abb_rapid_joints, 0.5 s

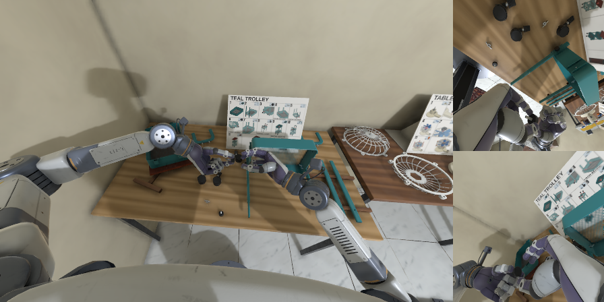R joints -1 32 -21 127 66 -30 64, 440 -32 272, 0 100 -1, 99 0 -14, 34, tips 15 22 124, 24 71 125, 6 71 125, -9 40 66, -22 39 60. L joints 61 53 -72 118 -73 49 -39, 439 20 270, 0 -100 0, 9 0 100, 8, tips 16 -29 125, 16 -59 125, 7 -45 63, -10 -43 56, -22 -42 51. Torso joints 690. Base. Head 5 49. Camera 127 6 678, 65 5 -76, 8 -100 0
T_ROB_R: MoveAbsJ [-1.0,32.5,-20.6,127.2,66.3,-30.4,64.0], vmax, fine, tool0;
T_ROB_R: g_MoveTo 34.0;
T_ROB_R: Set_thumb [14.9,22.2,124.3];
T_ROB_R: Set_index [23.6,71.3,125.1];
T_ROB_R: Set_middle [6.1,71.2,125.0];
T_ROB_R: Set_ring [-9.5,40.3,65.9];
T_ROB_R: Set_little [-21.5,38.8,59.6];
T_ROB_L: MoveAbsJ [61.0,53.4,-72.5,117.8,-73.5,49.3,-38.6], vmax, fine, tool0;
T_ROB_L: g_MoveTo 8.1;
T_ROB_L: Set_thumb [15.5,-29.0,124.6];
T_ROB_L: Set_index [15.6,-59.3,125.5];
T_ROB_L: Set_middle [6.8,-45.0,62.8];
T_ROB_L: Set_ring [-9.9,-42.9,55.8];
T_ROB_L: Set_little [-21.8,-41.7,51.0];
Set_torso [690.1];
Set_base [0.0,0.0,0.0];
Set_head [4.7,49.2];

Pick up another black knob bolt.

T_ROB_R: MoveAbsJ [0.7,26.6,-23.2,127.4,57.4,-34.3,68.1], vmax, fine, tool0;
T_ROB_R: Set_thumb [15.0,22.2,124.3];
T_ROB_R: Set_ring [-9.5,40.2,65.9];
T_ROB_R: Set_little [-20.5,38.8,59.0];
T_ROB_L: g_MoveTo 0.0;
T_ROB_L: Set_thumb [16.7,-39.7,121.9];
T_ROB_L: Set_index [16.8,-50.1,122.5];
T_ROB_L: Set_middle [6.7,-45.0,62.8];
T_ROB_L: Set_ring [-10.0,-43.2,55.6];
T_ROB_L: Set_little [-21.1,-40.9,51.8];
Set_base [0.0,0.1,0.0];
